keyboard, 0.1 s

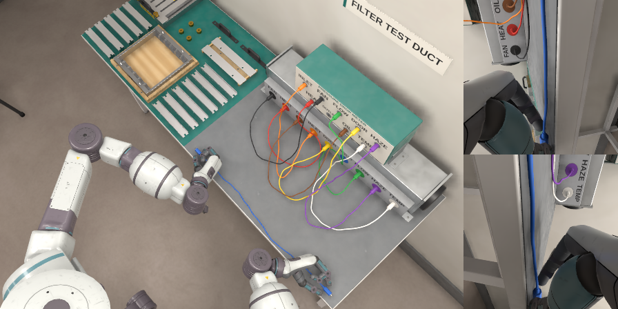R 136 1463 138, 60 48 -64, 76 -8 65, 10, tips 21 37 153, 23 80 155, 9 54 93. L -298 1463 644, -49 48 73, -80 8 -59, 10, tips 21 -37 153, 23 -79 155, 8 -54 93. Base. Camera 1479, -11 91 40, 99 12 0

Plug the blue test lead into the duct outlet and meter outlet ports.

R> d2 f1 s3 L> a2 f1 w3
